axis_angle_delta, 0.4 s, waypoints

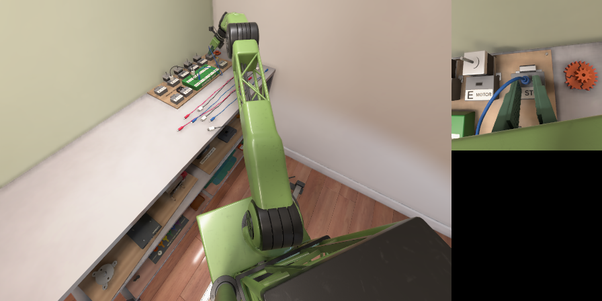R 1236 -146 44, 39 42 -82, 72 -70 -1, 21. Base. Head -20 55. Camera 8 171 632, 53 -19 -82, -34 -94 0

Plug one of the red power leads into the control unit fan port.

position: -3.7 -3.1 7.0; rotation: -0.84 -0.38 0.40 24.5
base: 0.0 0.0 0.0
head: 0.1 0.0
